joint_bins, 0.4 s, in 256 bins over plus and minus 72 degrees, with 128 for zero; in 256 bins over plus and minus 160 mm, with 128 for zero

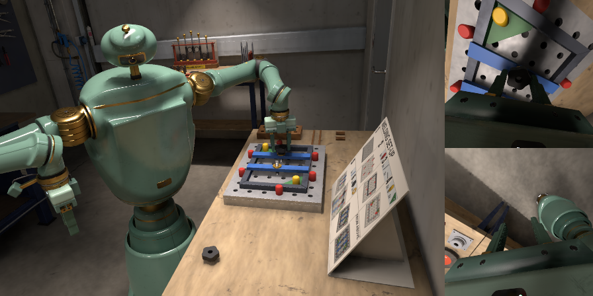R joints 88 84 -66 131 -126 122 96, 365 -359 172, 1 0 -100, -100 1 -1, 50. L joints 58 95 -54 130 119 -99 -153, 347 412 101, 0 0 -100, 63 78 0, 47. Torso joints 255. Base. Camera 1194 -438 674, -75 51 -42, 60 79 -10

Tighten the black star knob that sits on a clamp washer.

128 128 128 128 128 128 128 115 128 128 128 128 128 127 126 141 128 128 128 128
